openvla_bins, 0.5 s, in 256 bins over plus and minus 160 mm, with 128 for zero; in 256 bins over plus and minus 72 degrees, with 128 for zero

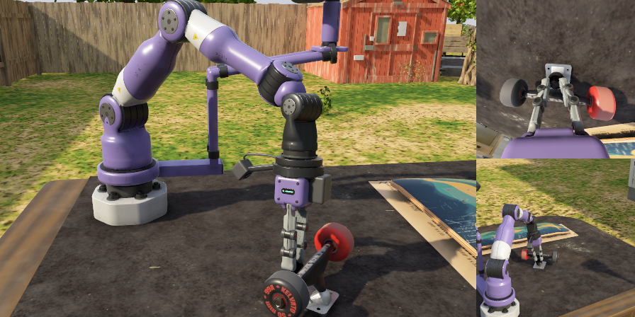R 78 137 604, -3 99 14, 51 -10 86, 20. Camera 371, 0 -95 -30

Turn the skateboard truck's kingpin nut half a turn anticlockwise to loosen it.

128 124 127 128 127 128 49
